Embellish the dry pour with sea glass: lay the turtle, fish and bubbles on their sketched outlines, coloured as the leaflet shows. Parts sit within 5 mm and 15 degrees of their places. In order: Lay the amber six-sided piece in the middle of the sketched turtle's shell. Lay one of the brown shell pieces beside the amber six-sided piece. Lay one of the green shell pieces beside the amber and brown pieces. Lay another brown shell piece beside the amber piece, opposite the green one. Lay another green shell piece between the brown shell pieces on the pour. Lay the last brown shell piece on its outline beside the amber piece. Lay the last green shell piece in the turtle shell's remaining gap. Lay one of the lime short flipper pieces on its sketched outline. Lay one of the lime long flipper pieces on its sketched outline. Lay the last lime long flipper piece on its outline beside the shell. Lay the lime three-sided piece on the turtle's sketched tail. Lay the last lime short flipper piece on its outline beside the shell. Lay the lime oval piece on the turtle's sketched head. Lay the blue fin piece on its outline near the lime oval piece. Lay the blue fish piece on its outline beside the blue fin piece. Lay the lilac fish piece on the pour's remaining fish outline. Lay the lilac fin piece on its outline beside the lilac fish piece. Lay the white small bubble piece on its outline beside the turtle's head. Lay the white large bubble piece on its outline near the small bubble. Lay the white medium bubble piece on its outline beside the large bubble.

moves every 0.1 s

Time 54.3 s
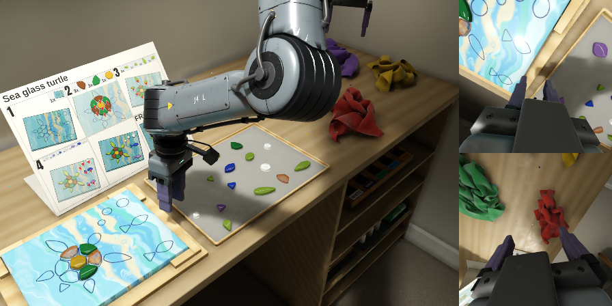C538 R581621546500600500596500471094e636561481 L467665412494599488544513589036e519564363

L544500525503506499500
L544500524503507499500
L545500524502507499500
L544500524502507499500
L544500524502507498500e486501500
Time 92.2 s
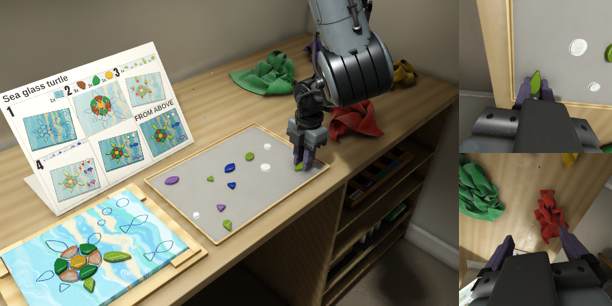C538 R581621546500600500596500471094e636561480 L546678463500600500438500579022e546574391

L493476496500504500500
L484471493500508500500e480499480
L472476486500509500500e475497475
L461484481500510500500
L456492478500510500500
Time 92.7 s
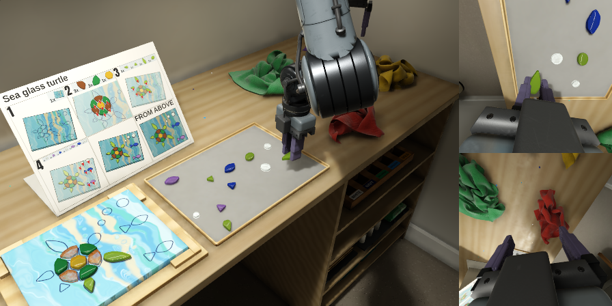C538 R581621546500600500596500471094e636561480 L534666456500600500450500586022e537572379

L454498477500510500500
L454500477500510500500
L454500477500509500500
L454500478500509500500
L454500478500510500500
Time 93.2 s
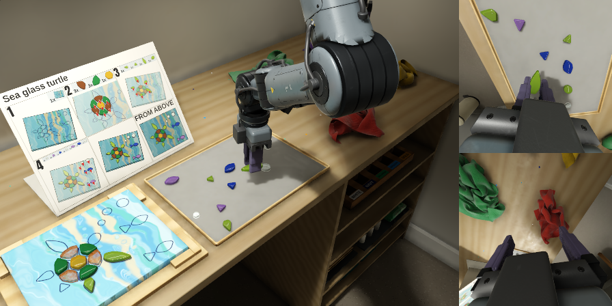C538 R581621546500600500596500471094e636561480 L509665443500600500466500594022e540566370

L454500477500510500500e511500505
L454500476500510500500e508504510
L454500477500510500500e504509515
L454500478500509500500e498512518
L454500477500509500500
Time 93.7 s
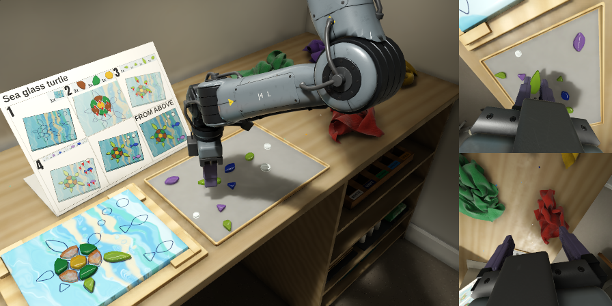C538 R581621546500600500596500471094e636561480 L487665431500600500483500599022e543569377

L454500477499510500500
L455500477499510500500
L454500477500510500500
L454500477500510500500
L453499477500510500500
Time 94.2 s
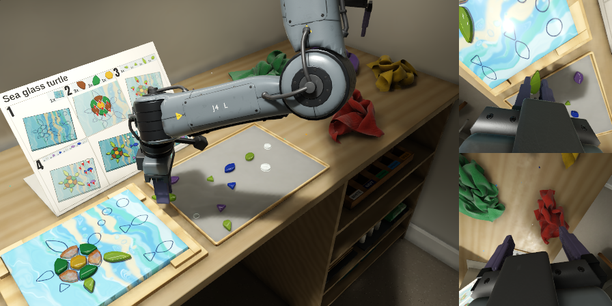C538 R581621546500600500596500471094e635561480 L459666416500600500504500600022e529576383

L454499477500509500500e457504498
L454500478499509500500
L454500477499510500500
L454500478500510500500
L454501477500509500500
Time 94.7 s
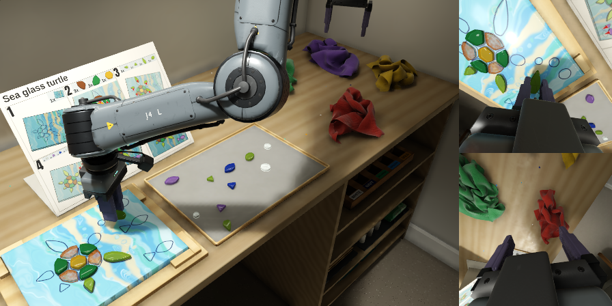C538 R581621546500600500596500471094e636561481 L434666403500600500522500597022e505576381

L454502477500509500500
L455503477500510500500
L457504478500510500500
L467503483500507501500
L477502489499505501500
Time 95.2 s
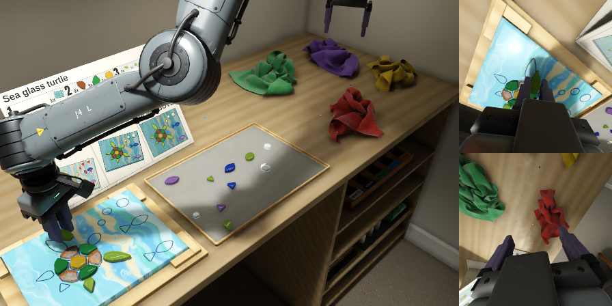C538 R581621546500600500596500471094e636561480 L411667390500600500539500592022e481569381

L490502494499503500500
hold
hold
hold
L500506501
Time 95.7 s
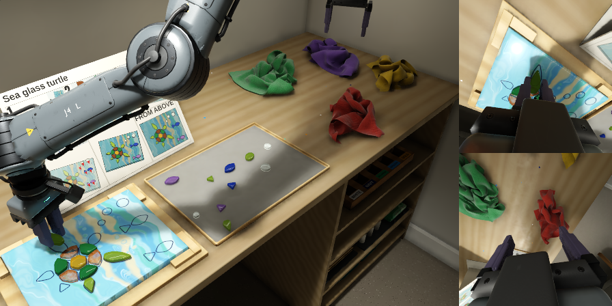C538 R581621546500600500596500471094e636561481 L408668389500600500541500591022e478568382

L500512501
L500512501
L500510500500500500510
L500506500500500500507
hold
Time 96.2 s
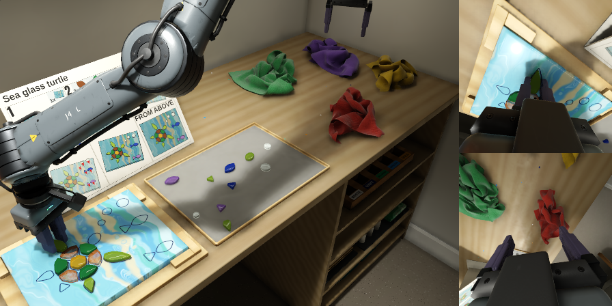C538 R581621546500600500596500471094e636561481 L408673389500600500541500591022e476568384

hold
hold
hold
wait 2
L500494500
L502487502
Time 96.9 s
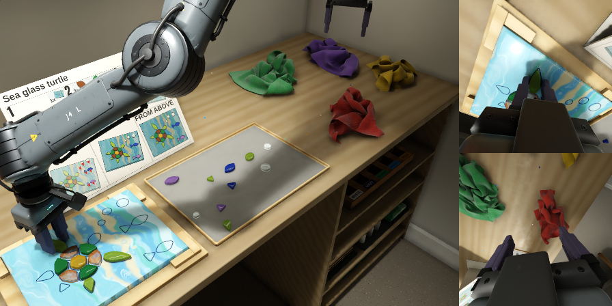C538 R581621546500600500596500471094e636561481 L408672389500600500541500591029e477568384

L512483508500502500500
L524484517501505500500
L534490523500505500500
L538496527500505500500
L540500529500505500500
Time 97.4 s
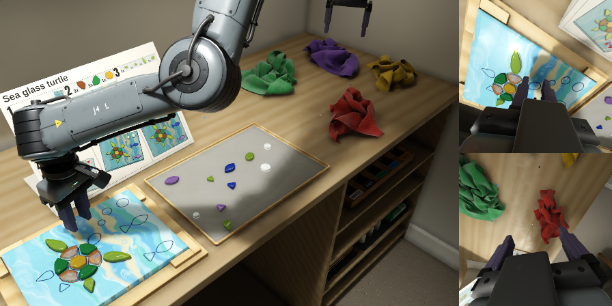C538 R581621546500600500596500471094e636561481 L421665399500600500547501588029e491572378

L540501529500505499500
L540500529501505499500
L539500529501506500500
L540501528500506500500
L540501528500505500500
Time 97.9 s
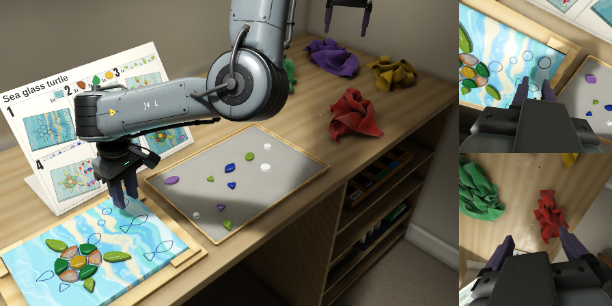C538 R581621546500600500596500471094e636561481 L443665415500600500556500583029e507575378

L539500528500505500500
L539500528500505500500
L539501529501505500500
L540502528500505499500
L540505528500505499500
